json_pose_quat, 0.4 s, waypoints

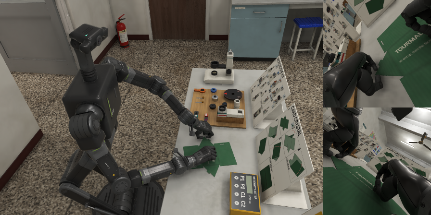R 553 -17 17, 67 33 -67, 60 30 74, 0, tips 17 42 104, 20 53 107, 6 44 68, -10 41 61, -21 40 55. L 515 133 -3, -1 13 -99, -99 -12 0, 6, tips 17 -31 107, 18 -61 108, 6 -44 66, -10 -41 59, -21 -40 53. Base. Camera 430 -951 1119, -10 77 -63, 99 6 -9
{"right": {"position": [0.553, -0.017, 0.017], "rotation": [0.216, 0.482, 0.776, 0.345], "gripper": 0.000, "thumb": [0.017, 0.042, 0.104], "index": [0.020, 0.053, 0.107], "middle": [0.006, 0.044, 0.068], "ring": [-0.010, 0.041, 0.061], "little": [-0.021, 0.040, 0.055]}, "left": {"position": [0.515, 0.133, -0.003], "rotation": [0.046, -0.746, 0.662, 0.049], "gripper": 0.006, "thumb": [0.017, -0.031, 0.107], "index": [0.018, -0.061, 0.108], "middle": [0.006, -0.044, 0.066], "ring": [-0.010, -0.041, 0.059], "little": [-0.021, -0.040, 0.053]}, "base": [0.000, 0.000, 0.000]}

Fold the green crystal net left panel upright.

{"right": {"position": [0.552, -0.017, 0.012], "rotation": [0.215, 0.482, 0.776, 0.345], "thumb": [0.017, 0.039, 0.105], "index": [0.020, 0.052, 0.107], "middle": [0.006, 0.044, 0.069], "ring": [-0.010, 0.041, 0.060], "little": [-0.021, 0.040, 0.056]}, "left": {"position": [0.515, 0.126, 0.022], "rotation": [0.045, -0.746, 0.662, 0.051], "gripper": 0.000, "thumb": [0.019, -0.035, 0.104], "index": [0.019, -0.055, 0.106], "middle": [0.006, -0.045, 0.065], "ring": [-0.010, -0.042, 0.058]}}
